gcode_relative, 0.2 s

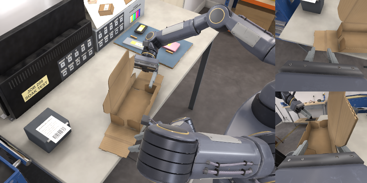R 581 -28 61, -24 91 -33, 97 24 -3, 93. L 426 237 66, 66 11 -74, 16 -99 0, 42. Base. Camera 167 661 875, 35 -58 -74, -84 -55 3

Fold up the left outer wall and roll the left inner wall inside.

T1 G91 G1 X0.0 Y0.0 Z0.0 A0.0 B0.0 C0.0 S92.6
T2 G91 G1 X-24.1 Y24.8 Z-26.8 A0.0 B-0.1 C2.4 S48.5
